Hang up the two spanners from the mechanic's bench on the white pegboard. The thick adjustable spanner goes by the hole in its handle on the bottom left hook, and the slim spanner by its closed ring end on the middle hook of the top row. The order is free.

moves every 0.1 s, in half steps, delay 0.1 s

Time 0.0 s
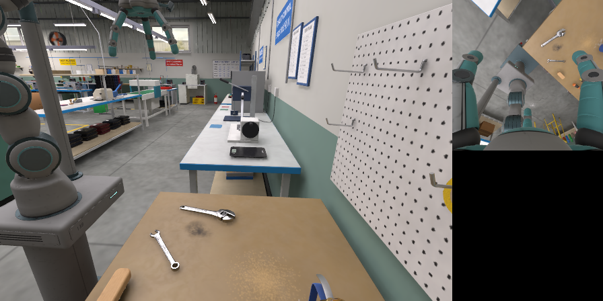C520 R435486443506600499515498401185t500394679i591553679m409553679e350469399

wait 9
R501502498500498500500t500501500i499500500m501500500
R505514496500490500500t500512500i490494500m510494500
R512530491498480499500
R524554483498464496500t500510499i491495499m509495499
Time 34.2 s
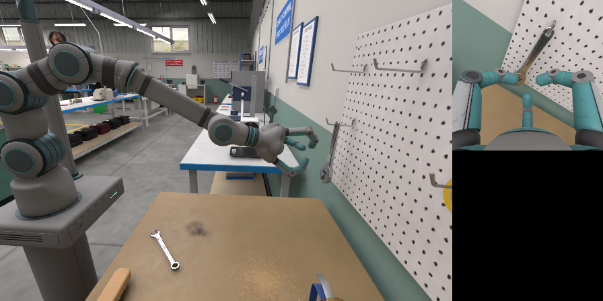C520 R562558405595530509509502400040t500470661i525515660m474515660e399497407

R419496487507506536500
R413512475511510534500
R408520469515514532500
R406526465517516531500
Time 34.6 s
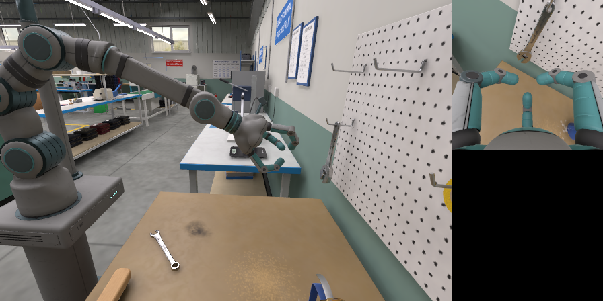C520 R544559401585552507502510401041t500470661i526515661m473515661e384488406

R405526462517518531500
R405528462515520529500
R405528462515520529500
R405528462515522529500
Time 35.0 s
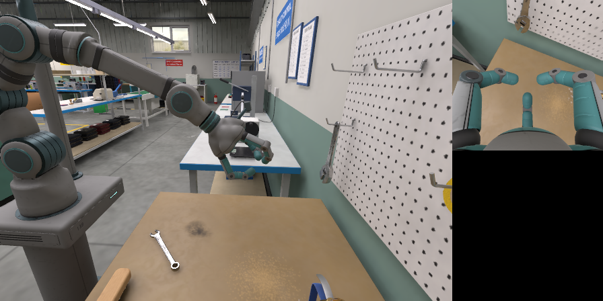C520 R523566393574567503486521403041t500470661i526515661m473515661e372483404

R405528462513522528500
R405528462512524530500
R405528462512524530500
R407526460511524529500
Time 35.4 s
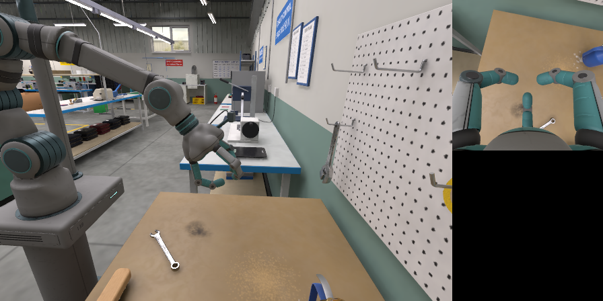C520 R499573384557582500463526411041t500470661i526515661m473515661e359481403

R405528462509526527500
R405528462509526527500
R407530460508526526500
R408530462505526526500e476506504
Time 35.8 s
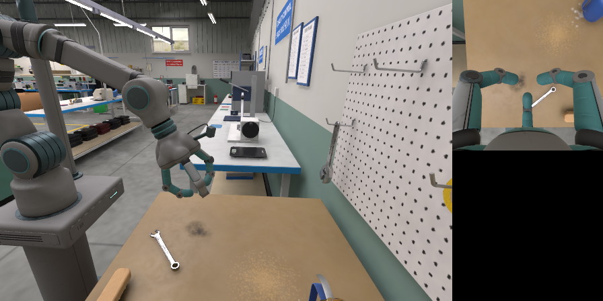C520 R480579377543590497445523420041t500469661i526515661m473515661e353480403

R415536466505526526500
R432546473504522521500
R449558478502516517500
R462568483502512514500
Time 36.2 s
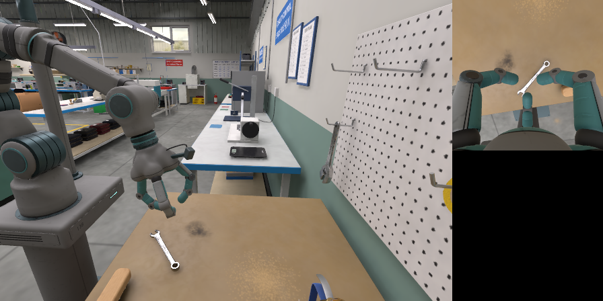C520 R463588370527596495429516431041t500469661i526515661m473515661e349481404

R473574489504510511500
R477574490504510508500
R480564490505508506500
R485546493504504505500
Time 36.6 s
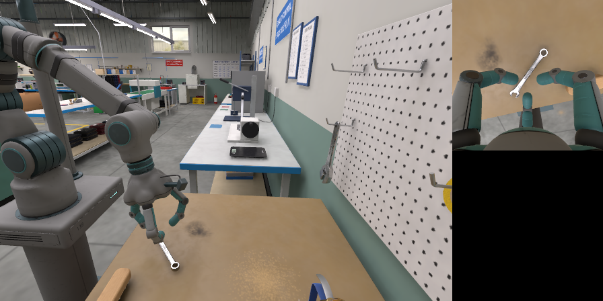C520 R456605367519598496423512438041t500469661i526515661m473515661e357482403

R491528495
R497510498500502500500
R500502500
hold
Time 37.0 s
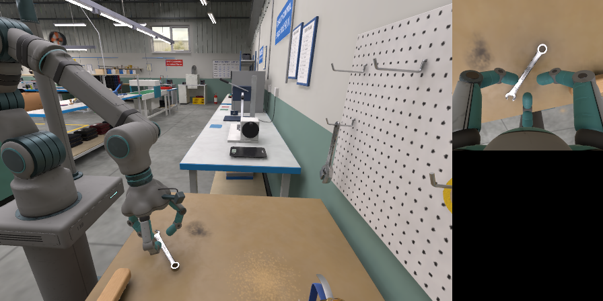C520 R455609366518598497422512439041t500469661i526515661m473515661e358483403

hold
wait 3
R500506500502502504500
R500516503503502510500
R499526504503504515500
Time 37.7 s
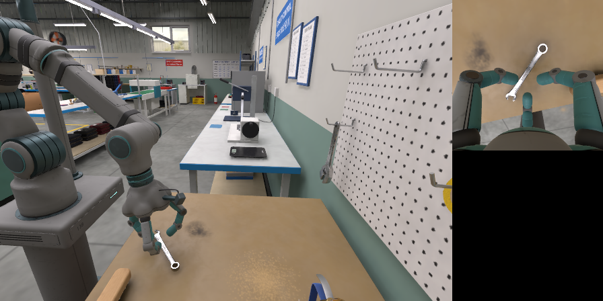C520 R455610367516599497421511440041t500469661i526515661m473515661e359483402

R499532504505504519500
R500532503504504518500
R502528501502502514500
R500522500
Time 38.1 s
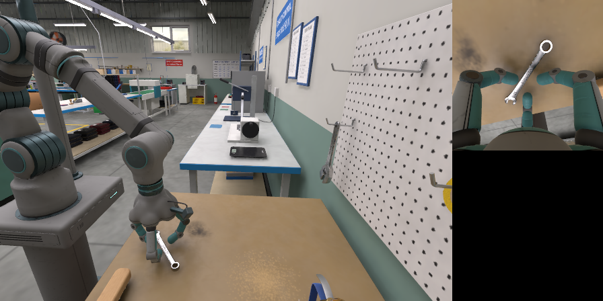C520 R455617367501600500419501442041t500469661i526515661m473515661e372485400

R500516500500500503500
R500512500
R500508500
hold
